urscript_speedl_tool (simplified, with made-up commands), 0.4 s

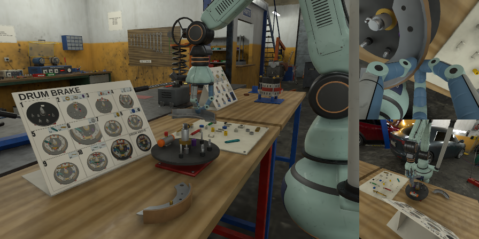R 68 188 866, 0 100 0, 50 0 87, 1, tips 0 -11 145, 4 5 144, -5 5 145. Base. Camera 355, 0 25 97, 100 1 0

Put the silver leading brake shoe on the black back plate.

speedl(in_tool([-0.003, 0.034, 0.122, 0.00, -0.01, 0.29]), a=5)
rq_move(166)
set_thumb([0.000, 0.000, 0.000])
set_index([0.000, 0.000, 0.000])
set_middle([0.000, 0.000, 0.000])
set_base([0.000, 0.000, 0.000])
